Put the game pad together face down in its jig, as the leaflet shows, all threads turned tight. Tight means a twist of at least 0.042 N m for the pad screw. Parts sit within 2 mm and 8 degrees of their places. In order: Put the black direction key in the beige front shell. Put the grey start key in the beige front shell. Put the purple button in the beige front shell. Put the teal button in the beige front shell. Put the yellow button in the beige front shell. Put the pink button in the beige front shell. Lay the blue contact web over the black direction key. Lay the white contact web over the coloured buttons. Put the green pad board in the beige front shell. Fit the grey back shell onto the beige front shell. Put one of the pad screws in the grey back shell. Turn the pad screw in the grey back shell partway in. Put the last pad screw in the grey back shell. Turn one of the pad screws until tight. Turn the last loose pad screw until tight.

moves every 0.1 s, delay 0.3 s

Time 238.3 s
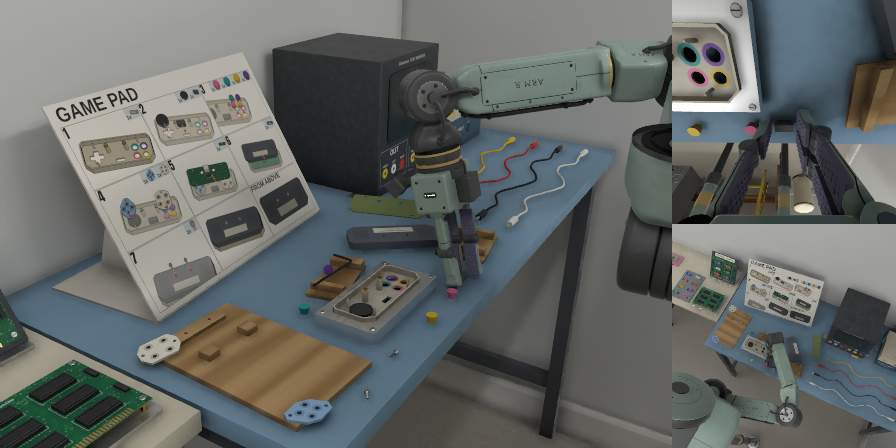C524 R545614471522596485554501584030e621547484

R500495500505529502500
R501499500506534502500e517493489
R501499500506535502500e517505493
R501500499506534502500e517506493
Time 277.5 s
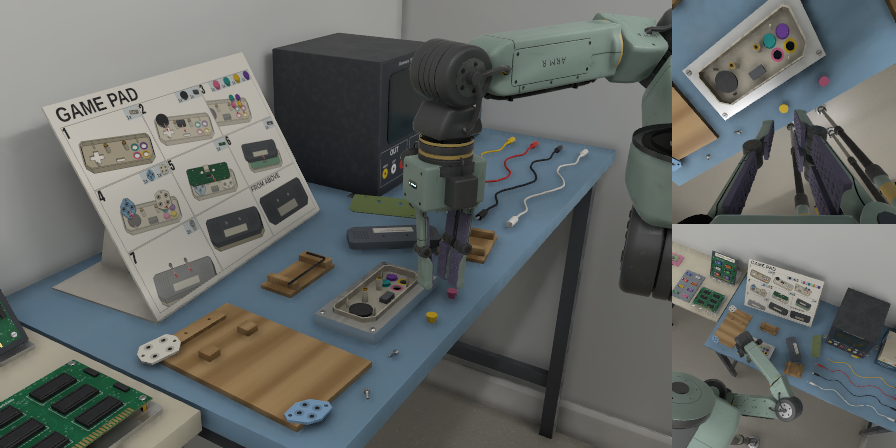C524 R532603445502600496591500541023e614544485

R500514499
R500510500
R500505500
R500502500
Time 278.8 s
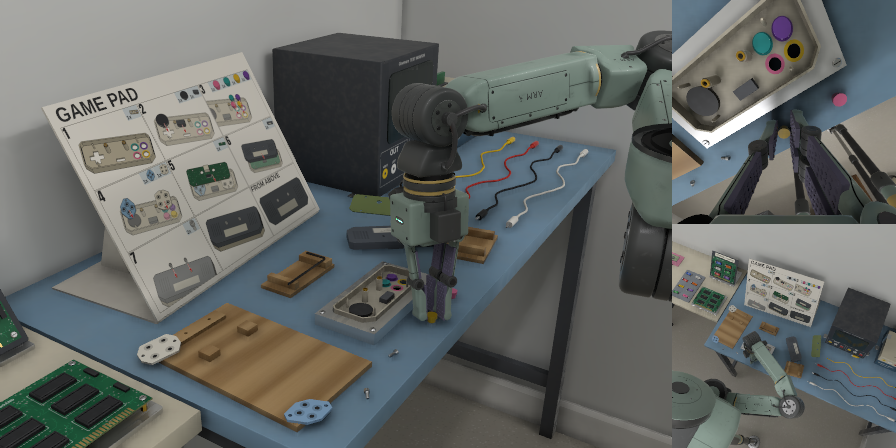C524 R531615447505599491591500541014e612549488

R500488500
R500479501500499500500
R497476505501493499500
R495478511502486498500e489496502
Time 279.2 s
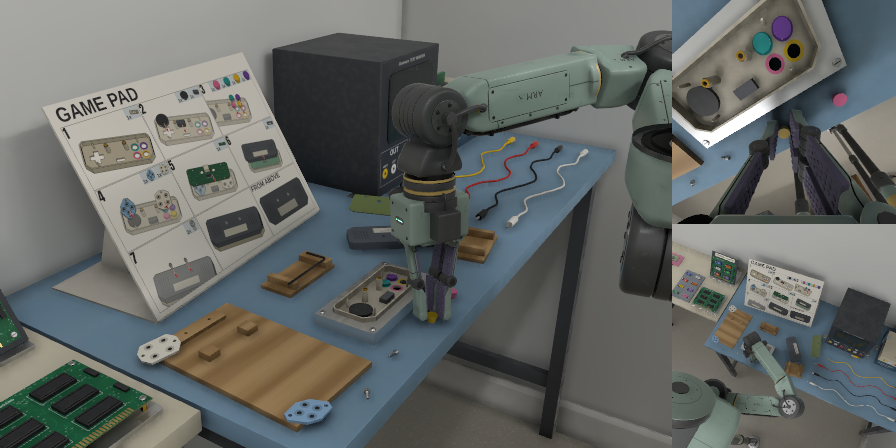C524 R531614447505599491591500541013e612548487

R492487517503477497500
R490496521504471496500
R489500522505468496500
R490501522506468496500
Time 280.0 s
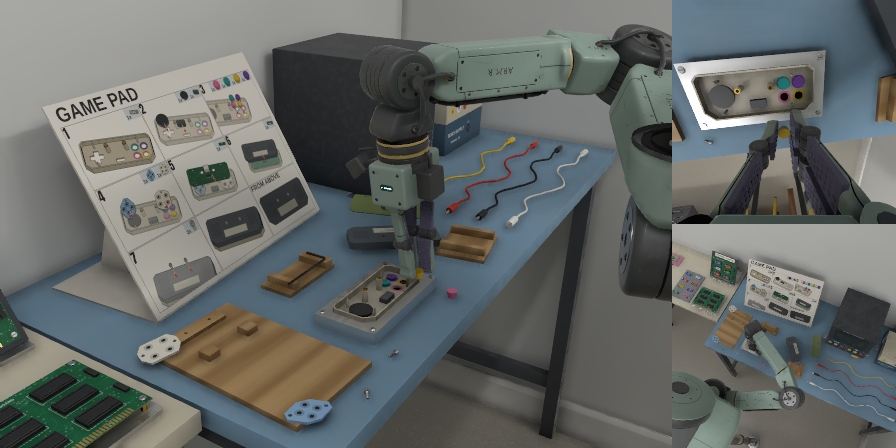C524 R526604460514599505552489585013e600548490

R498505505502493500500e500488496
hold
R500500500500499500500
hold
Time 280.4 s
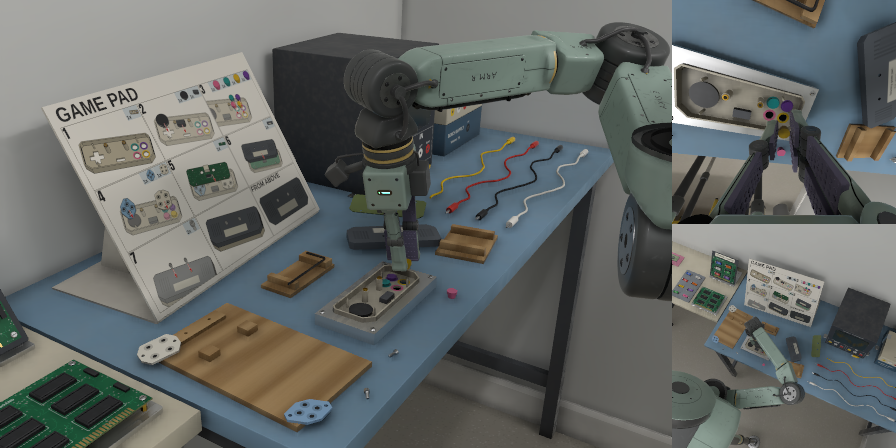C524 R523606466515598514524483596013e598545489

hold
R500506499
R500511499
R499512499500499500500
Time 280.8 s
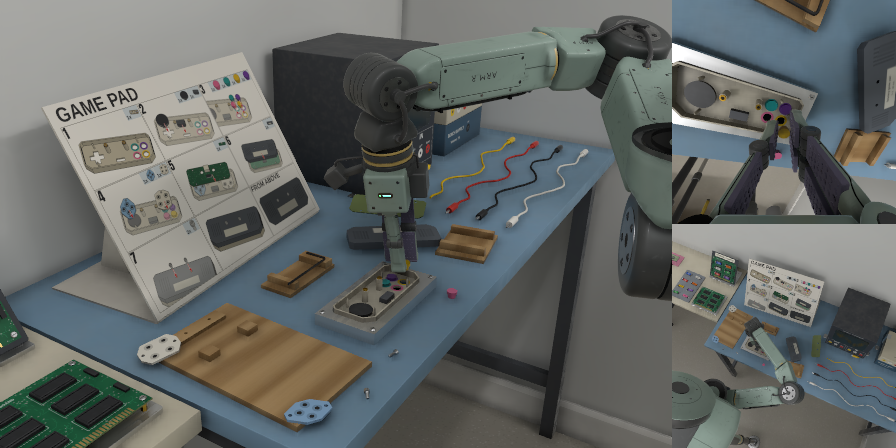C524 R523606466515598515522482596013e598545489

R499510500
R500507500
hold
hold
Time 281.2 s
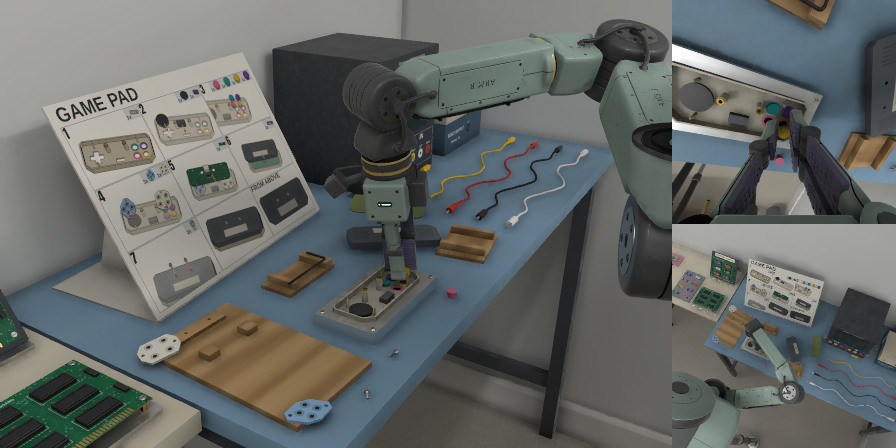C524 R523611466515598515521482596013e598546490

R500500500500500500510
R500500500500500500504
hold
hold
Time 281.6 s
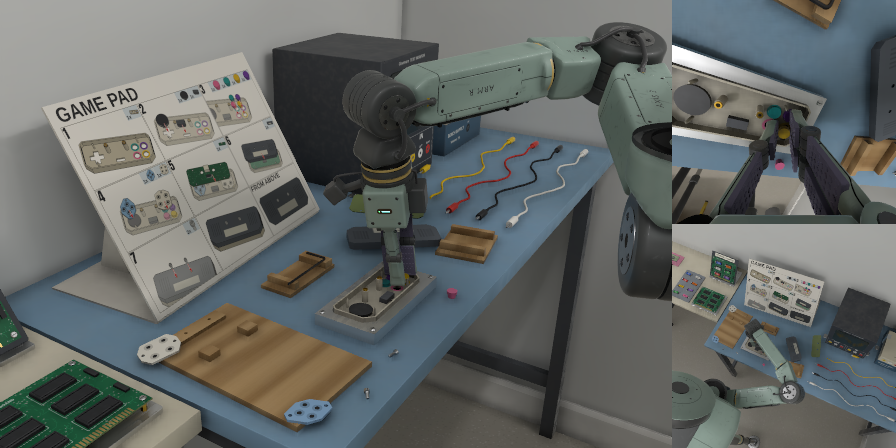C524 R523611466515598515521482596013e598547490

hold
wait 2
R499489499
R500479498500499500506
R504475498499492501500
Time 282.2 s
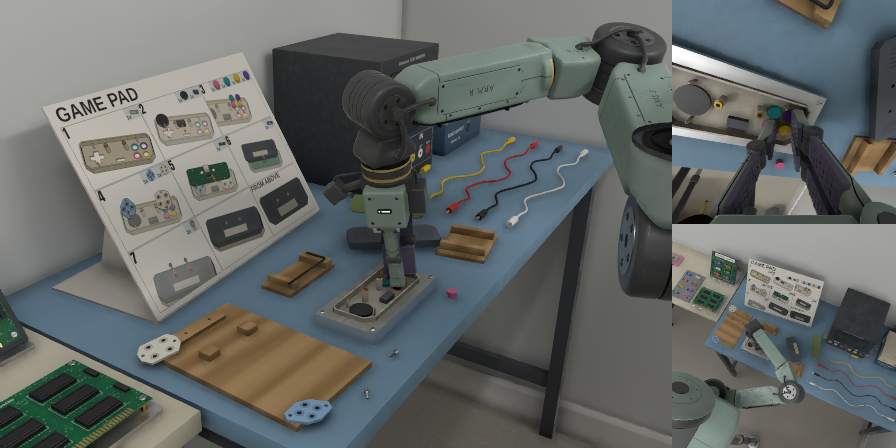C524 R523611466515598515521482596017e598547490

R509479499497485501500
R515486499495476501500
R518493498494470501500e530510496
R520497498494468501500e533505492
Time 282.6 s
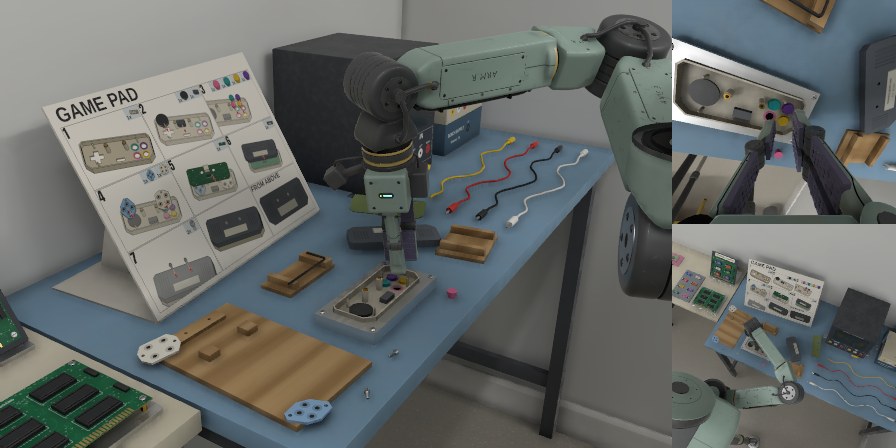C524 R523604465512598515514483598023e601544489

R520497498494468500500
R520497498494467500500e531511493
R520497498494466501500e531510490
R520496498494466501500e532503487
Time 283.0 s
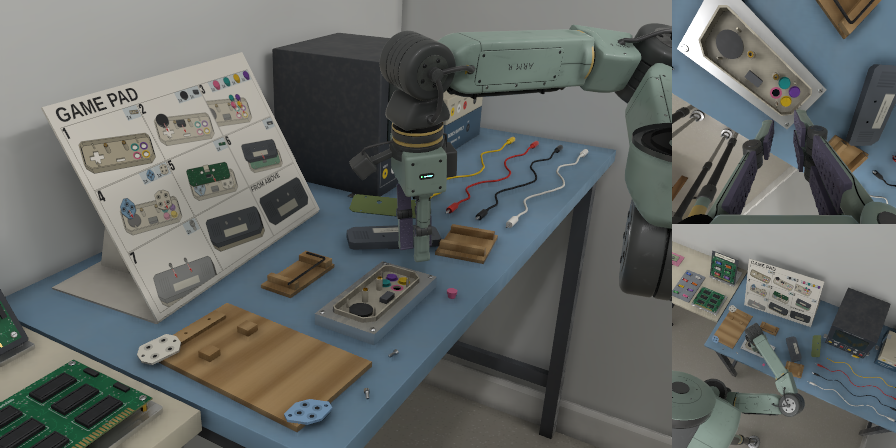C524 R531600464506599511474491596023e614548487

R518497498494469501500e528505488
R514498499495475500500e519506492
R509499499497484500500
R504499500498492500500
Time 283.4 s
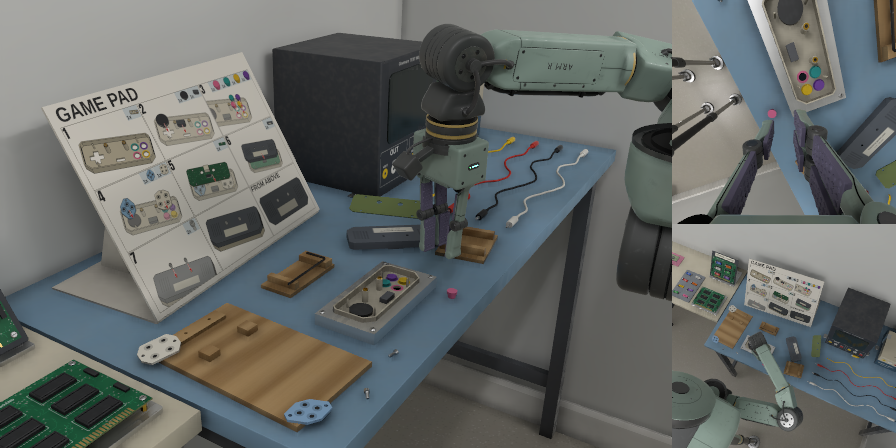C524 R539599464501600504432497574023e627551482

hold
hold
hold
R498508498499500501500
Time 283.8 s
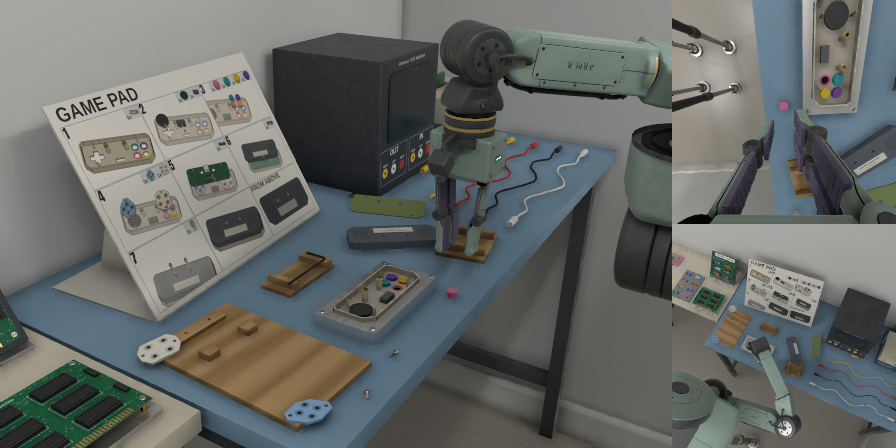C524 R543598463500600500419500558023e630554481

R497516496497500502500
R496523494496500503500
R495526494495500504500
R496524495
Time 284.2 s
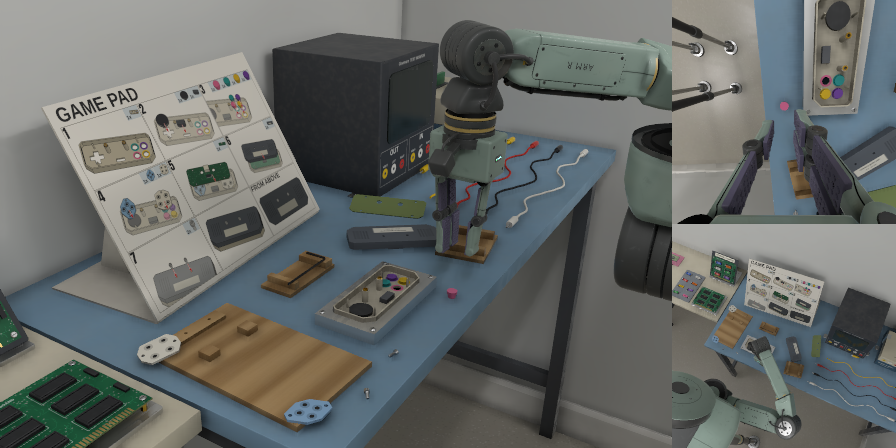C524 R542602462499600498419500558023e630556482

R498520497
R499514498
R499510499
R500505500
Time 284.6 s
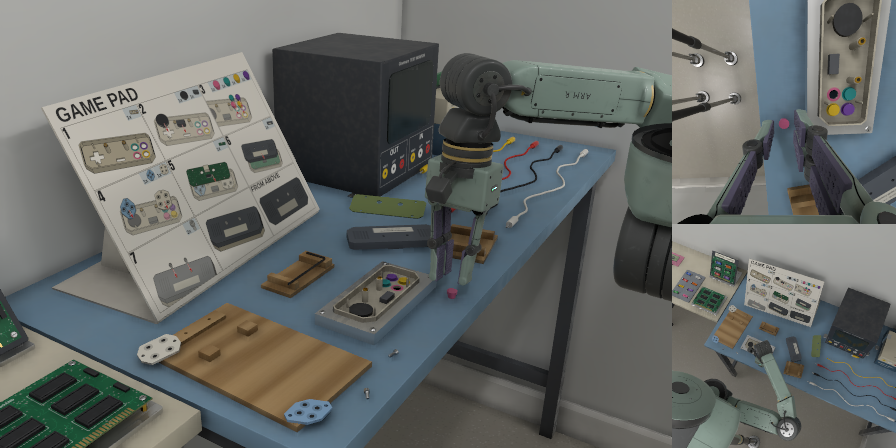C524 R541610461495600493419500558023e631564482

R500502500
hold
hold
R500500500500500500487
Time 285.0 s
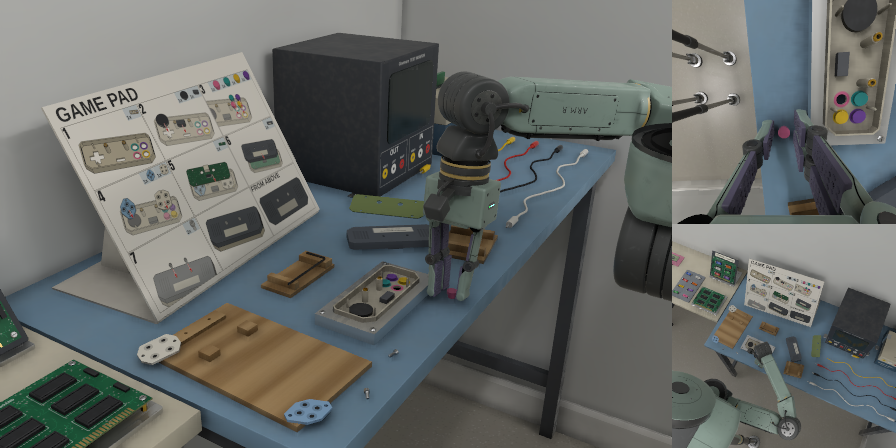C524 R540614460495600493419500558023e631565482

hold
hold
hold
R500500500500500500495
hold
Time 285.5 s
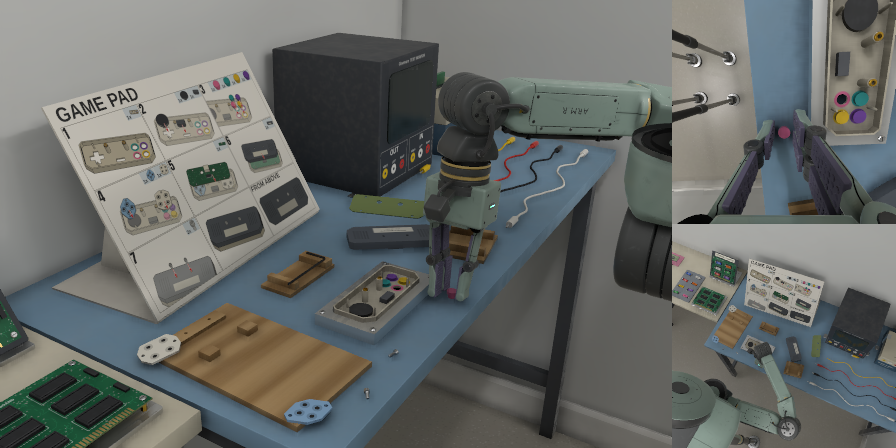C524 R540614460495600493419500558015e631565482

R500493500
R500482500
R496475500500505500500
R489477501500513500500
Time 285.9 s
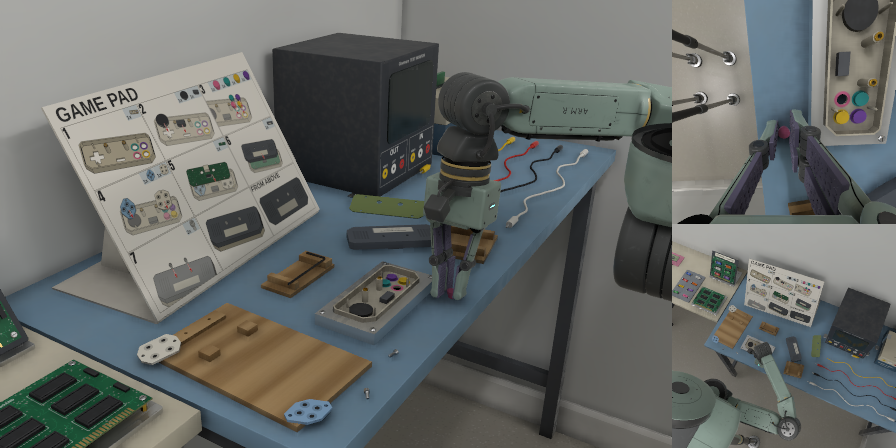C524 R540614460495600493419500558013e631565482

R480484502499521500500
R473492503500529500500
R469498503500534500500
R469500503500535500500
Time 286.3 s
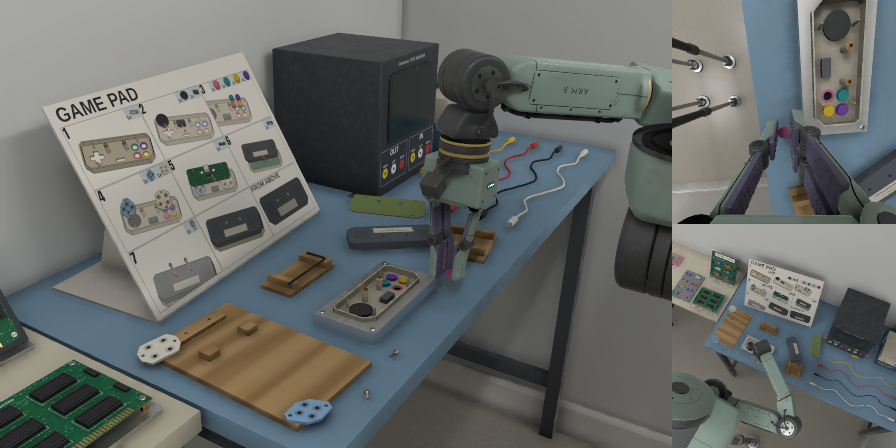C524 R537605461494600494426500567013e627557483

R474502502500530500500
R481506502501522500500
R489507501501513501500
hold
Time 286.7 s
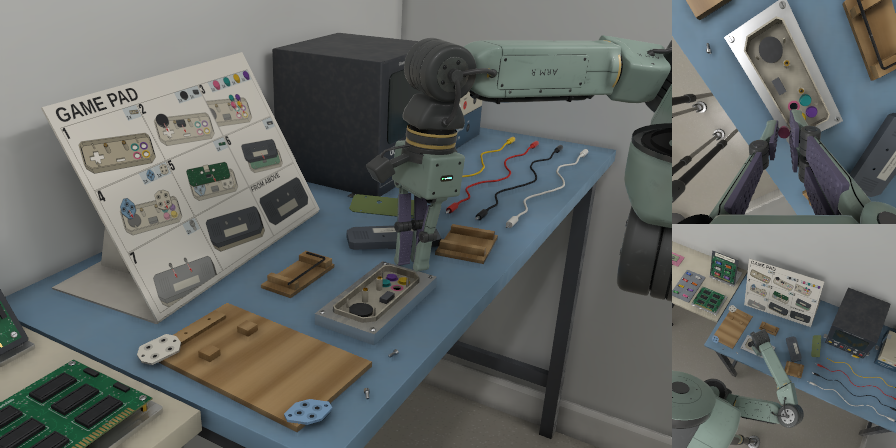C524 R525604462493600497465501594013e616547486

hold
hold
R500500500
R500501500
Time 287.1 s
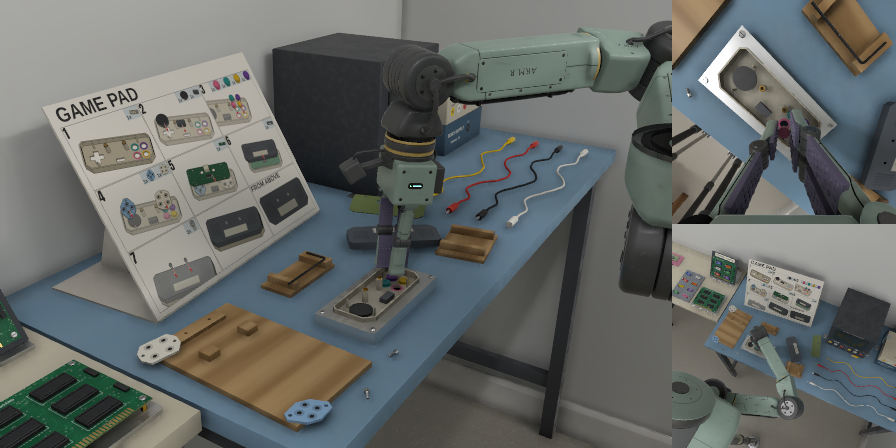C524 R521606462492600499480500598013e613546486

R500506500
R500511500500500499500
R500513500
R500511500
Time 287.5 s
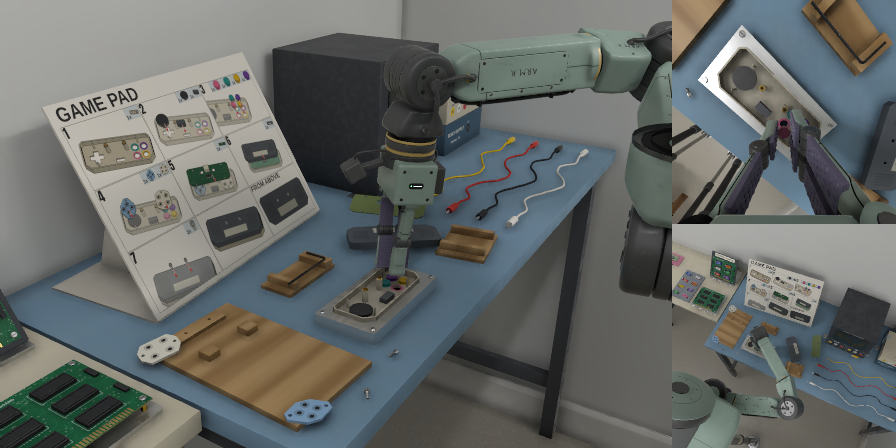C524 R521607462492600499480500598013e613546486

R500506500
R500502500
hold
hold
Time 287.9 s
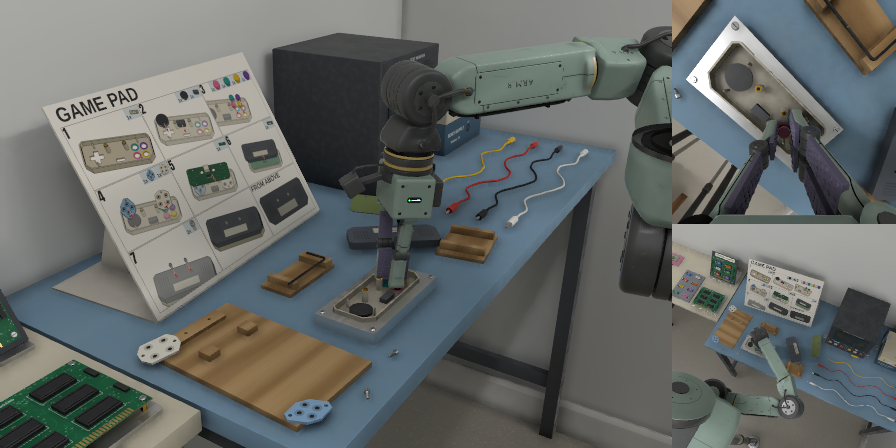C524 R521611462493600499480500598013e613548487

R500500500500500500510
R500500500500500500504
hold
hold
hold
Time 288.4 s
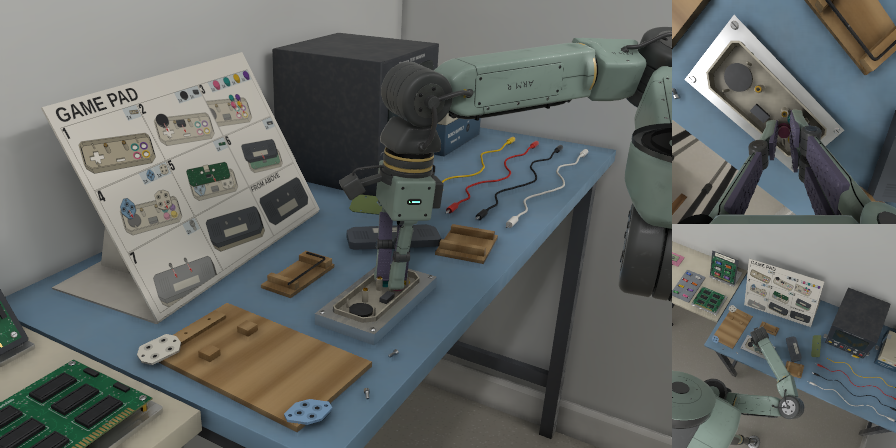C524 R521611462493600499480500598019e613548487

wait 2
R500490500
R500480498499500500525
R496475487496499502500
R491479475492497504500
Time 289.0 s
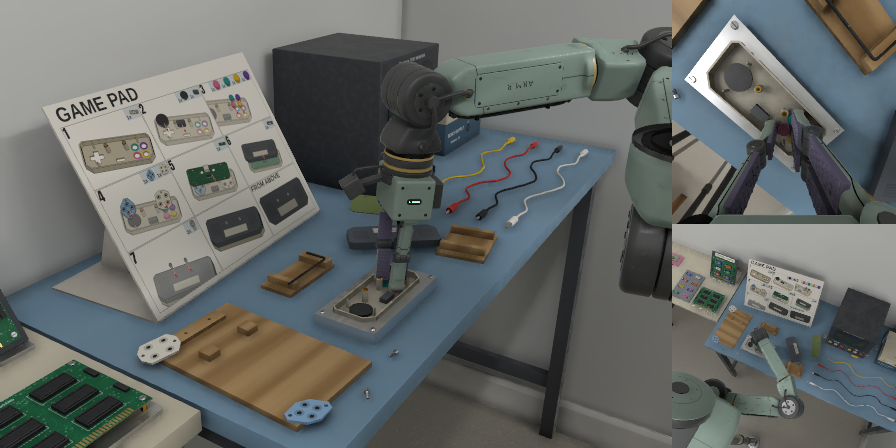C524 R521611462493600499480500598017e613547487

R486487464488495506500
R484494457485495508500
R482497453484495509500
R483498453484494508500
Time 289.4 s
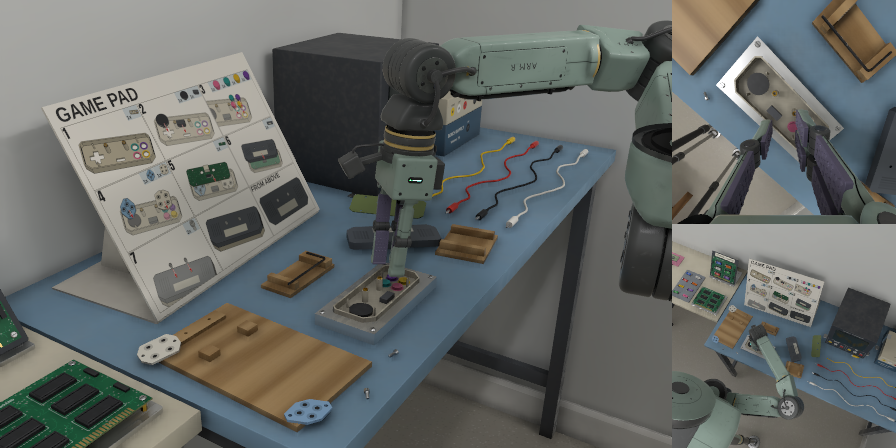C524 R519602455489599491477506597036e611548487

R482498453483494508500
R482498453483494509500
R483499454484495509500
R483499454485495508500
